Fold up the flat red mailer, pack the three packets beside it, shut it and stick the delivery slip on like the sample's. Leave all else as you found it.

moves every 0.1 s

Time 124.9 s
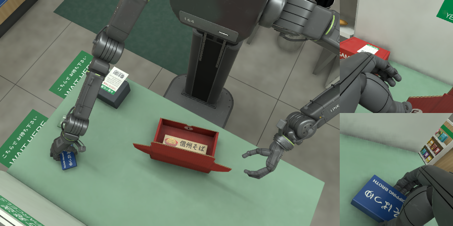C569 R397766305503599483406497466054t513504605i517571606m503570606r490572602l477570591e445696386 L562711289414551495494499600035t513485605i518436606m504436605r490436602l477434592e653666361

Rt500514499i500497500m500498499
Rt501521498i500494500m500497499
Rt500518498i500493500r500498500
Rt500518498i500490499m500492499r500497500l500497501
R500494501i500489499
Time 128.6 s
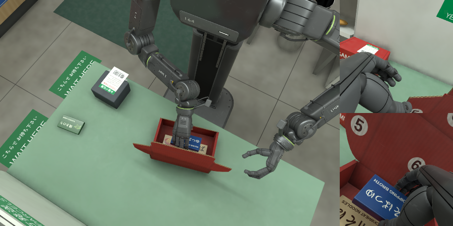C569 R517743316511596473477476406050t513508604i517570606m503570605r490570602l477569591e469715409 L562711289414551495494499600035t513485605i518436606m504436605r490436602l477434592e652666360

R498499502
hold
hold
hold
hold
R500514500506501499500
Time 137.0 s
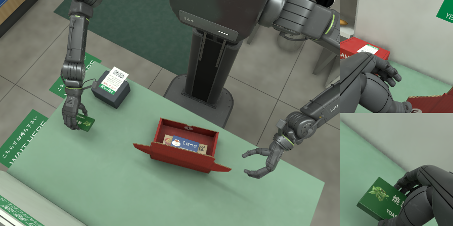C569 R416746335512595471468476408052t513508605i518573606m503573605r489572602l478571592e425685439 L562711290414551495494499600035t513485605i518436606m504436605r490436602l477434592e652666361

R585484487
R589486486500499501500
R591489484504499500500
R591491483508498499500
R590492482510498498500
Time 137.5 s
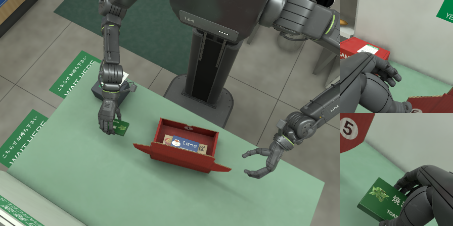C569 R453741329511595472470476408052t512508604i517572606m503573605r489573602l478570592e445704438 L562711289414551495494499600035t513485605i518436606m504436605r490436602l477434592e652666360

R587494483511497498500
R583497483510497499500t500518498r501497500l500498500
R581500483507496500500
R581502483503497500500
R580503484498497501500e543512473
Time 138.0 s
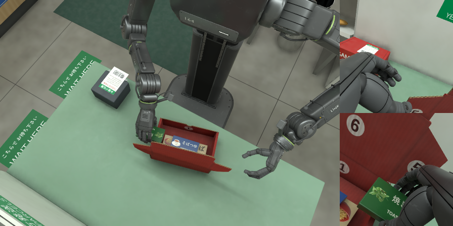C569 R487741322513598484473488404052t512508604i518572606m503573605r490573602l478569592e465715423 L562711289414551495494499600035t513485605i518436606m504436605r490436602l477434592e652666360

R577504486494497502500e536508478
R568504488491497502500e531505484
R557504490490498502500e531504490
R541503493492498501500
R524501497
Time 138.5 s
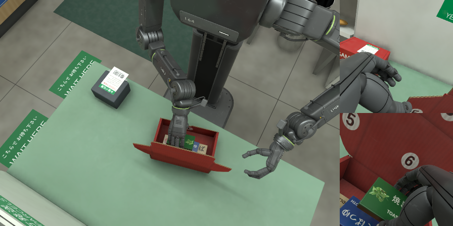C569 R514743317511596475476478405052t512508604i518572606m503573605r490573602l478569592e479718416 L562711289414551495494499600035t513485605i518436606m504436605r490436602l477434592e652666360

Rt501518498l499499500
hold
hold
hold
hold
R498500502
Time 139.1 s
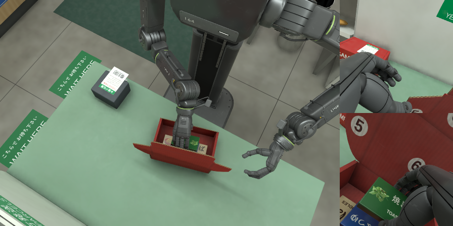C569 R517743316511596473477476406052t513507604i518572606m503572605r490573602l477568592e481718416 L562711289414551495494499600035t513485605i518436606m504436605r490436602l477434592e652666360

hold
hold
hold
hold
R499512500506501499500
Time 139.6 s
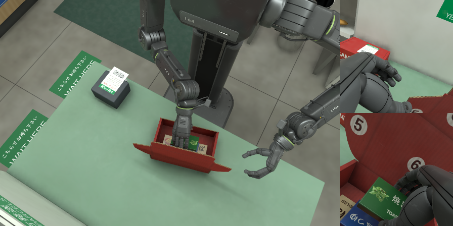C569 R517743317511596473477476406052t513507604i518572606m503572605r490573602l477568592e481718416 L562711289414551495494499600035t513485605i518436606m504436605r490436602l477434592e652666360

R499524499513501498500r500497500l501499500
R499532499516501496500
R499532499514500496500
R499527500510500497500
R499520501506499498500t500514499i500493500m501495500r500498500
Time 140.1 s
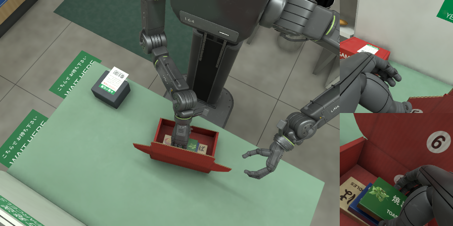C569 R516755316515598491476495403052t513507604i518572606m503572605r489573602l478568592e482717412 L562711289414551495494499600035t513485605i518436606m504436605r490436602l477434592e652666360

Rt500505500i500498500m500498500r500499500
Rt500499500i500501500m500501500r500501500l500501500
R500501501t500499500i500502500r500502500l500502500
Rt500499500i500502500m500502500r500502500
Rt500498500i500502500m500503500r500503500
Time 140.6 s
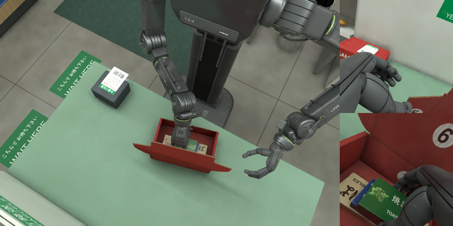C569 R516757316515599493477497403057t513505604i518575606m503575605r489575602l478569592e482717411 L562711289414551495494499600035t513485605i518436606m504436605r490436602l477434592e652666360

Rt500493500i500505500m500506500r500505500l499509499
Ri500506500r500505500l499512497
Rt500496500i500503500m500503500
hold
Rl499502499
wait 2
R500483502495502502500
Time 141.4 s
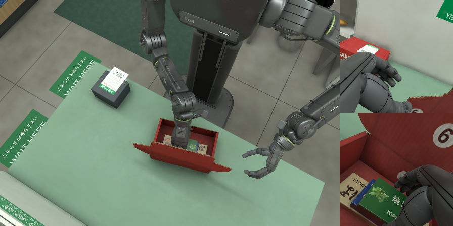C569 R516757316516599493477497403068t512499604i518579606m503580605r489580602l478578591e482717411 L562711289414551495494499600035t513485605i518436606m504436605r490436602l477434592e652666360

R500467502490504504500t500503500i500499500m500498500r500498500l499497501
R499456503488506503500t500509500i500493500m500492500r500492500l499492501
R496455505490507500500t500512500i500490500m500488500r500488500l499489501e503501510
R484461510495506492500t500512500i500490500m500488500r500488500l500495500e491501513
R469469517499504484500t500505500i500490500m500495500r500495500l500498499e472499518
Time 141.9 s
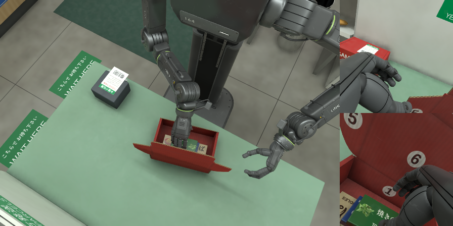C569 R515742317514597480470485406047t513510605i518570606m503569606r489569602l477567592e483718415 L562711289414550495494499600035t513485605i518436606m504436605r490436602l477434592e652666360

R451476525500501478500t500504500i500496500m500495500r500495500l500499500e448495528
R439478530500499475500t500503500i500496500r500497500l500498500e434488536 L498500502500499500500
R434478531498499478500m500498500e433482541 L496506505500491500500
R435476528496501483500t501509499i500494499m500497499e441477541 L493512507500484500500
R439472521493507488500t500501500i500498500m500499500 L493511507500485500500
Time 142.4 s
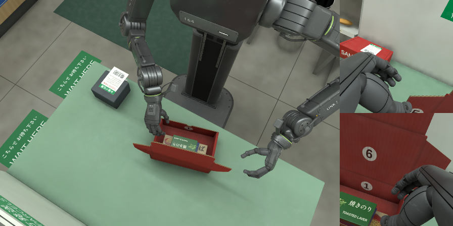C569 R493733328542588479466494406035t513516604i518563606m503564605r489564602l477566592e460713429 L561713290414551489486499599036t513485605i518436606m504436605r490436602l477434592e651672365

R442467514491513491500i500501500 L495506505
R443463506489521489500m500501500
R444460500488525485500
R446461494488526480500
R450465489489522476500
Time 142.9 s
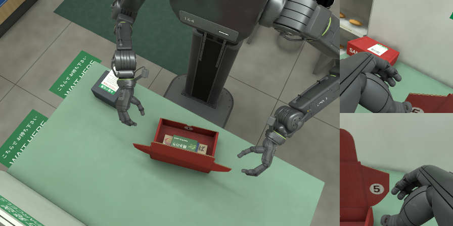C569 R470717329549575455441490420036t513515604i518564606m503564605r489564602l477566592e454709440 L560715291416551482479499598036t513485605i518436606m504436605r490436602l477434592e648679369

R461476483491512475500
R474487476492503478500
R494502468494496483500
R511513464495494489500
R515514472
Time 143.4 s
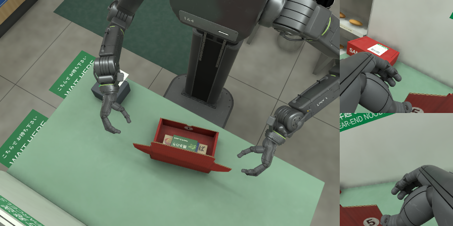C569 R461712318564553445435501424036t513515604i518564606m503564605r489564602l477566592e451709433 L560715291416551482479499598036t513485605i518436606m504436605r490436602l477434592e648679369

R512509485
hold
R502501501500500500500
hold
hold
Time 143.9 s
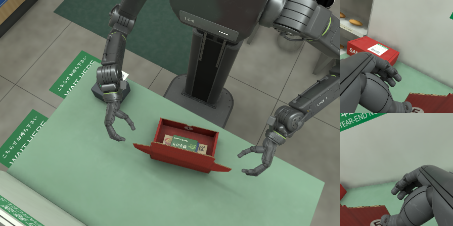C569 R464715314566551446436501423036t513515604i518564606m503564605r489564602l477566592e452710430 L560715291416551482479499598036t513485605i518436606m504436605r490436602l477434592e648679369

hold
hold
R501499501 L499499501
hold
hold
hold
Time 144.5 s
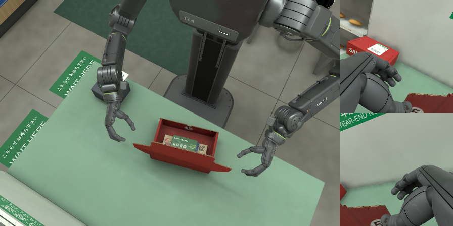C569 R465715314566551446436501423036t513515604i518564606m503564605r489564602l477566592e452710429 L560715290416551482479499598036t513485605i518436606m504436605r490436602l477434592e648679368

R511508492 L487508498
R521515484t500503500i500496500m500497500r500497500l500499500 L474515496t500497500i500503500m500503500r500503500l500502500
R527520479t500505500i500494500m500495500r500495500l500496500 L467519494t500495500i500506500m500505500r500505500l500505500
R525518480t500505500i500494500r500495500 L469518494t500495500m500505500r500505500
R517512487t500505500i500494500m500495500r500494500l500496500 L479511497t500495500i500506500m500505500r500505500l500505500
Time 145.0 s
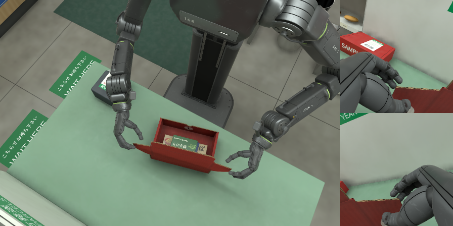C569 R473721307567551446436502423026t513520604i518558606m503559605r489559602l477562592e459713424 L550721288416550482479498598026t513480605i518442606m504441605r490440602l477439592e641688365

Rt500504500i500494500m500495500r500494500l500496500 L489505500t500496500i500506500m500505500r500505500l500505500
Rt500504500i500493500m500495500r500494500l500496500 Lt500496500i500506500m500505500r500505500l500505500
Rt500504500i500493500m500495500r500494500l500495500 Lt500496500i500506500m500505500r500506500l500505500
Rt500504500i500493500m500495500r500494500l500495500 Lt500496500i500506500m500505500r500506500l500505500
Rt500504500i500493499m500495500r500494500l500495500 Lt500495500i500506500m500505500r500506500l500505500
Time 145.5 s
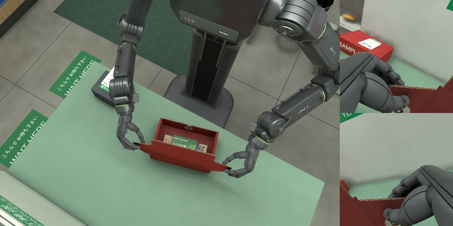C569 R474722307566551446436501423011t513526605i518548606m503551605r489550603l477555592e461714423 L548722288416551482479499598012t513474605i518451606m504449605r490449603l477447592e639691365

Rt500505500i500493499m500495500r500494499l500494500 Lt500495500i500506500m500505500r500506500l500505500
R500499501t500505500m500495500r500498499l500494500 Lt500495500i500507500m500505500r500506500l500505500
Rt499500500m500495500l500494500 Lt500500499m500505500r500501499l500505500
Rm500495500l500494500 Lt500500499m500505499l500505500
Rt500507498i500498499m500499499l500492500 Lt501486496i499506498m500502499r500504498l500507500
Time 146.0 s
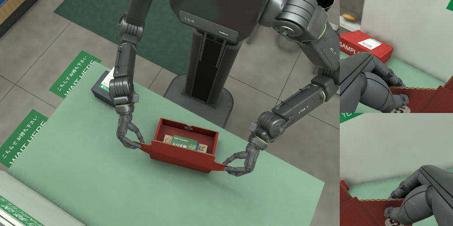C569 R474722307566551446436501423003t512527605i518542605m503544606r489549602l477546592e461714423 L548722288416551483479499598003t513473604i518458605m504456605r489452602l476454592e639691364

Rt502520493i499492497m500497498r501497499 Lt503474490i498511495m500504497r500503499
Rt504530486i499487493m501494496r501496498 Lt504467484i498515492m500506496r501504498
Rt504531484i498484491m501492495r501495498l501497499 Li499516491m500507495r501505498
R501499504500502500500i499483491m501491495l502497498 L501500504500497500500i500517491m501508496l501501500
R502499507500504499500t504529485 L501499507500495500500
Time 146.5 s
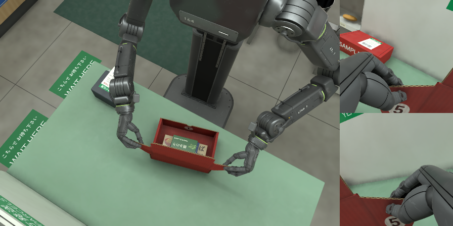C569 R474722307566552445436501424000t513532604i517541605m504544604r490547602l476542592e461714423 L548722289416551482478499598000t513468604i518459605m503456605r490453602l477459592e639691365

R505499511499507499500m500492496 L501499512500492500500
R507499515499510499500 L500499516499490500500t504471485
R510499516500512500500 L498499519500488500500
R513499516500514500500i498482491l504499500e541507515 L495499520500487500500
R516499514500514500500e540505513 L492499520500486500500e472525536
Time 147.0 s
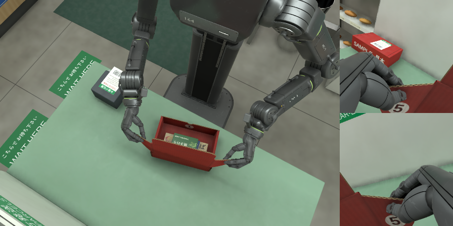C569 R477722312556552436425501434000t513533604i518542605m503545605r490547602l475541592e473717428 L549722294420551469463499593000t512467604i518458605m504456605r490453602l477460592e634698377

R519499512500514499500e540503512 L488499520500486500500
R522499509499514499500t503526486i498479489l505500499e543502509 L484498519500486501500t504473486i498519490m500509495
R523499507499514499500t502520491i498483492m500493496r500498499l502501500e542500507 L482498518500487501500t503479491i498516493m500506497r500502499
R524499507t500507498i499494498m500498499r500499500l501501500e530499507 L482499518500490501500t500492498i500506498m500501500r500498501
R524499506t500499500i501500500m500501501r500502501l499502501e515499507 L482499518t498500500i500501500m500498501r500497501
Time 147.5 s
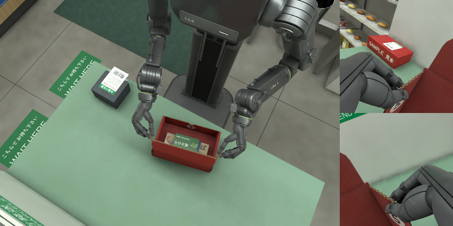C569 R484721316544552427414501449000t514532604i517546606m503543604r490545601l477540591e489717433 L544721301427551454446499584000t516468604i518454607m504456605r490456601l477460592e619707390

R524499504i501500499m500504501r500504501e502499505 L480499516500500500500t497501499i500500499m500498500r500496501l500498500
R524500501500498499500t499499499i501499499m500503500r500504500l499502500e499500502 L479500513500503500500t497501499i500500499m500498499r500496500l500497500
R522500499500497499500t498499499i500497498m500502499r500504500l499503500 L480500509500504500500t497500499i500502498m500498499r500496500l500497500
R520500498500496500500t498497499i500501499m500505500r500506500l500507501 L482500507500504501500t497500499i500499498m500495500r500494500l500494500
R516500498500495500500t497491500i500505498m501510500r500511501l501515501 L486500506500505501500t497505499i499496497m500489501r500489501l500485500
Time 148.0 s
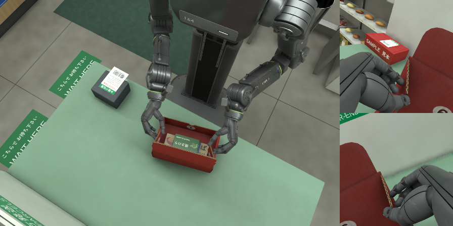C569 R492721317545551427415501448016t514526604i518559608m503550605r490552602l475545592e490717434 L537721305426551456448499585014t513474605i518445607m504450605r490449601l477454592e613710394

R510500500500495500500t497485499i499507496m501514500r500511501l502518501 L492500504500505501500t497513499i499489495m500487501r500489501l500479500
R495500504500492500500t498480499i499512495m500514500r500514501l501519500 L507500501500508500500t500517500i499481495m499482500r500487501l500480500
R482501508500488499500t500487500i499512496m500513500r500514500l501516500 L520501498500511500500i500481496m499486500r500486500l500487500
R471502509499486499500t501494500i500509497m500509500r500509500l501511499 L530502494499513500500i500485498r500490500l501493500
R466505508499486499500t501499501i500502501m500506500l501507499 L533505491499514502500i500493500l500495500
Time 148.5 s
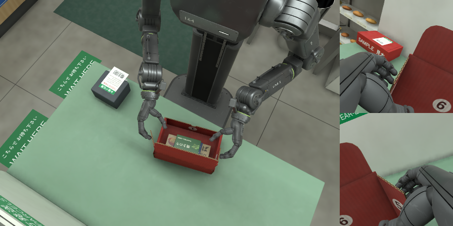C569 R488722318555551434423501437052t512508604i517575602m504570605r490571603l477571592e478717435 L542722305421550465460499591052t513491604i517422601m503430605r490430602l477430592e623705390

R464507506498487498500i500498502m500502500 L533507489499514502500i500503503
R464508504498486498500i500496503 L532508487499514503500i500507504e545462473
R466506500498481498500m500499500 L530506484499518502500i501507503e545456462
R468503496498477498500 L527503481500522502500
R472501492499477499500 L519501480500523501500i500502500
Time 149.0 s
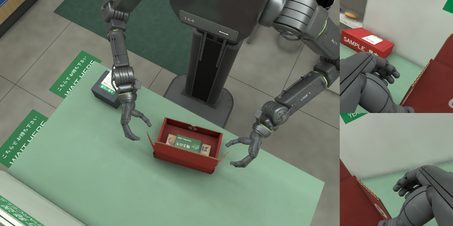C569 R475724319572547449442501419051t513507605i517571605m504571605r490571603l477573592e445705435 L554724299413547486484499599050t513492604i518429605m503430605r490429602l477428592e642689377

R478500489500479499500 L511500481500521501500
R487499488501480499500e437434454 L504499482500519500500
R486501486501484501500e454443453 L500499482500517500500
R488501481501487501500e479470462 L495499480500515500500
R492501476501488501500e501499470 L490500479500514500500
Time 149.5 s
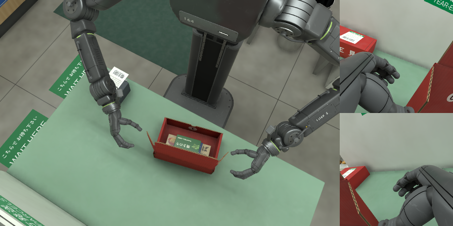C569 R469725313582548468463502407050t513508605i517571605m504571605r490571603l477573592e421683418 L554725292412546510510499599050t513492604i517429605m503430605r490429602l477428592e648675356

R500499477500489500500e513515476 L489499480500512500500
R503498485499492499500e511513484 L493499487
Re506506492 L498499494
hold
hold
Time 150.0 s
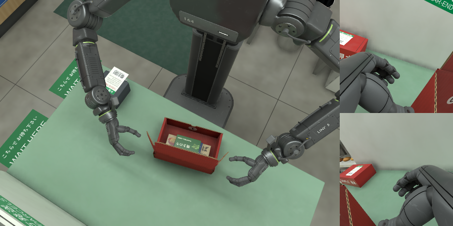C569 R470724308585547475471501404050t513508605i517571605m504571605r490571603l477573592e425686412 L552725288413546517519499598050t513492604i517429605m503430605r490429602l477428592e645671346

hold
R517500499501501501500 L494499500500502499500
R532500499501503501500e496491487 L490499501500503499500
R539499502500503500500e498496490 L486499507
R535498506 L485499514
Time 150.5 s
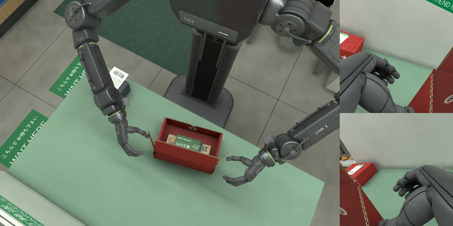C569 R479725308584548473469502405050t512508605i517571605m504571605r490571603l477573592e424684409 L549725288414547519521498598050t513492604i517429605m503430605r490429602l477428592e644671344

R530498507 L483499518
R527498505 L480498517
R526499500 L477499514
R525499496t502502500i500497500m500497500r500497500l500497500 L476499510t501498500i500503500m500502500r500503500l500501500
R522499497t502504500m500499500 L480499509t501492500i500504500l500502500
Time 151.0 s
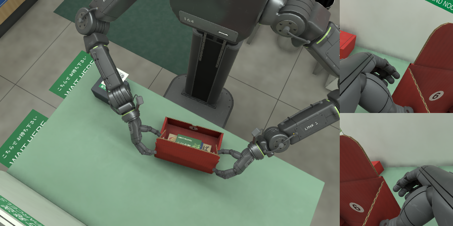C569 R490724308584548473469502405048t511509605i517569605m504569605r490570603l477571592e430692410 L540724294414547519521499598047t512491604i517431605m503431605r490430602l477428592e642675344

R518499500t502512499i500493500m500497500r500495500l500495500 L485499509t502484498i500509499m500505499r500505500l500505499
R513500501499500500500t503521496i500489499m500494499 L490500508499500501500t503475495i500513498m500507498
R509500500t503522495i500487498m500492499r500495500l500495500 L492500505t502477494i500513498m500509498r500505500l500505500
R505500498t502517496i500489498m500492499r500494500l500494500 L493500502t502483495i500512498m500507499r500507500l500506500
R504500497499500500500t501510498 L493500500i500512498m500505500
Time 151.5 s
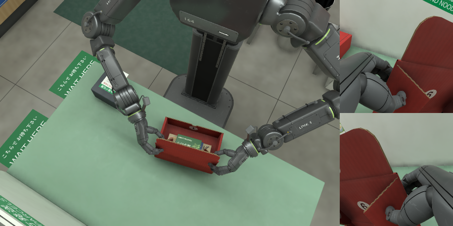C569 R494725308584547473469501405018t513529602i517558604m504560604r490562603l477564592e434696410 L537725295414547519521499598014t513468600i517442604m503440603r490438602l477437592e640678344

R504500497i500492499 L494500500499500500500t501494499m500504500
R503500498t501511496i500488497m500493499r500494500l500494500 L495500500t501495499
R503500498499500500500t501512496i500488497r500493500l500493500 L496500501t501494498m500501500
R502500498t501513495m500494499 L496500500499500500500
R502500498499500501500t500508497i500493498m500498500 L496500500t501494498
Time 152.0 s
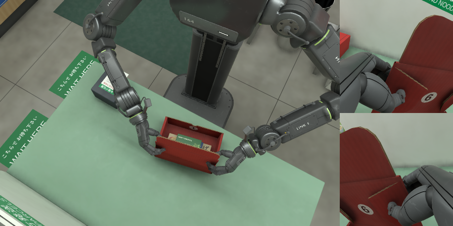C569 R495725306584547472469500405003t513536600i517551603m504553603r490554603l477556592e435697409 L535725295414547518521500598008t514466600i517448603m503443604r490441602l477439592e639679343

R502500498499500501500t499498501i500499500m500501501 L496499499t501487495i500512497m500507499r500504500l500504500
R502500498t499499502i500496500m500499501r500497500l500497500 L497499499499501500500t501488496r500507500l500508500
R502500498499500500500t500502500i500495499m500498500 Li499512496m500507499r500508500l500508500
R501499498499500500500i500496500m500498500 L498500500499500501500t501488495i499513495m500506499r500507500l500507500
Rt501506498l500499500 L498500500499500501500t501487494i499513495
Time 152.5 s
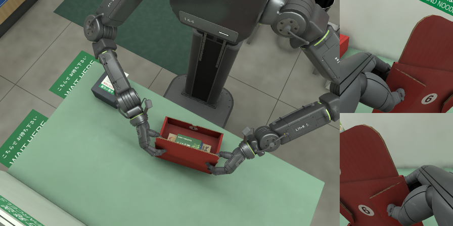C569 R496725305583547472469499405005t512533602i517550604m504552604r490551603l477553592e436698408 L534725294413547518521502598002t513464601i517450603m503449604r490448603l477447592e638680342

R501499501499500500500t501509497i500496499m500499500 L498500502t502486494i500513495r500505498l500501500
R502500502t502511495i500494497m500498499 L499500504499500500500t502485493i500513495m501505498r500505498l501502500
R502500503499500500500t502513494i500492497m500497499
Rt503515493i499490496r500495498 Lt501484493i499513495m500505498
Rt503514494m500497499
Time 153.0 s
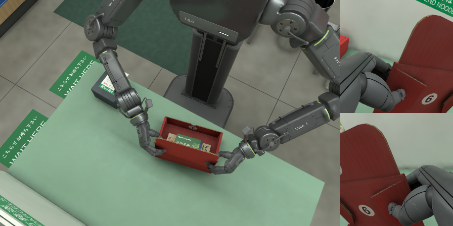C569 R496725305583547471468498405003t512535601i517550604m503551604r490551602l477552592e436698408 L534725294413547518521503598001t513464601i518451604m503450604r489450602l477449592e638681343

Rt503516493i499487495m500493498l500497500
Ri500486495
Rl500497500
Rt503518492
Rm501494498
Ri499487495
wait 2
R500499502501501500500t502509497i500493498m500497499r500498499 L498500501501501500500t500492497i500507498m500503499r500502499l500501500
R498499503502501500500t500500499i501500500m499500500r500500501l500501500 L499500500502501499500t501500500i500501500m500501500r500501500l501500500
R496499503t500499500i500501500m500501500r500501500 L501500500502501499500t500501500i500499500m500499500r500499500l500499500
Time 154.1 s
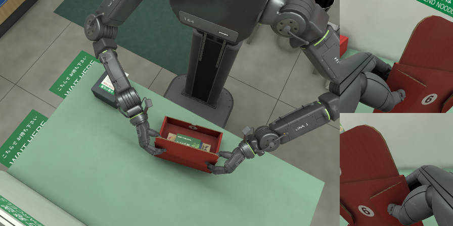C569 R495725306583547471468498405004t511533602i518549605m504550605r489550602l476551592e436698409 L534725294413546519522502597003t513465602i518451604m503450604r489449602l477449592e638680342

R493500503t500499500i500502500m500502500r500502500l500502500 L504500499t500501500i500498500m500498500r500498500l500498500
R490499504t500499500i500502500m500502500r500503499l500503500 L508500498t500501500i500498500m500497500r500497500l500497500
R486500505t500502499i500499499m500500499r500500499l500501500 L513499497t500499499i500501499m500500499r500500499l500499500
R481500507t500495500i500505500m500505500r500506500l500506500 L519499495t499505500i500496500m500495500r500494500l500494500
R475499508500501500500t501486501i500513500m500511500r500507500l500512500 L524499493t499515501i500487500m500488500r500488500l500488500
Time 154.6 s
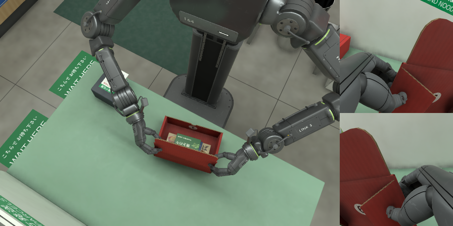C569 R491725307583548471468499405012t511529603i518553605m504554605r489554602l477554592e433696410 L538725293414547520523501597011t513470602i518447604m503446604r489446602l477446592e640677342

R467496509499503504500t501476501i499522500m500517500r500513500l499516500 L531498490500501500500t499525501i500477500m500483501r500483500l500483500
R464493507499505509500t501474500i499520500m500519500r500515500l500518499 L535496486500500499500t500524501i500478500m500483501r501487500l500484499
R470484493501510516500t501480500i500517500m500518500r500519500l500517497 L534497478500494495500t500515501i500489501m501488501r500488499l501489499
R479475477504515520500t500489500i500508500m500511500r500515500l501511497 L527498470500486490500
R486465465510519519500t500496501e524517469 L519502461499476483500
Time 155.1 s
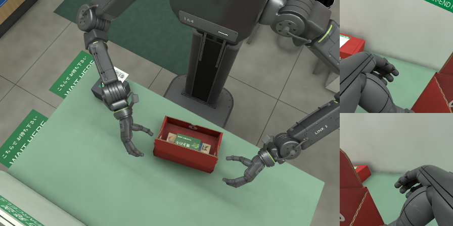C569 R479721306573559465460495408068t513499604i518580605m504579605r489578602l476580590e431695413 L550724286415551515517500598060t512497605i518423605m503425605r489425602l477424591e644670343

R491458460515518516500e518503449 L512504457498470479500i500501500l500498500e491499485
R506454461518504510500e508483433 L506505463497473479500
R524453463519486505500e505468424 L502506475495481482500
R543455467513468501500e508463426 L499506488492493486500
R557460471504459499500 L497507497490503489500
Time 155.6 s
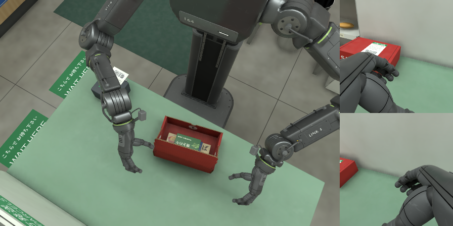C569 R483705290563575481462509408070t513498605i517581605m504580605r489581602l477581589e436689388 L554727271430571488487504599060t512497605i518424605m504424605r489424602l478424591e640671338

R567469477492461499500 L496508501488512492500
R571478483482468499500 L495509503487519494500
R570487489479478500500 L494510504485524495500
R562492494481486500500 L493510505483529495500
R544496498487492500500 L491510505480532494500
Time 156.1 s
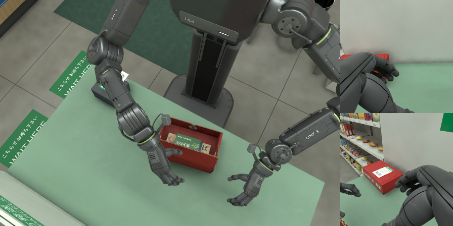C569 R510696283567574496504492400070t513498605i517581605m504580605r489581602l477581589e447686373 L552731271435575491514523596060t512497605i518424605m504424605r489424602l478424591e639674339

L490509506478536493500
L489509506476538491500
L489509507474540489500
L489510507473541487500
L489509507473541485500
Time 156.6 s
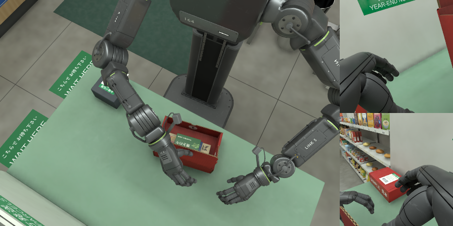C569 R516696283567574494507486401070t513498605i517581605m504580605r489581602l477581589e450687372 L548736273443582497563546562060t512497605i518424605m504424605r489424602l478424591e634679336

L489508507475540482500
L488508507477538480500
L489507506479535479500
L489507506481532479500e481493478
L490505506484528481500
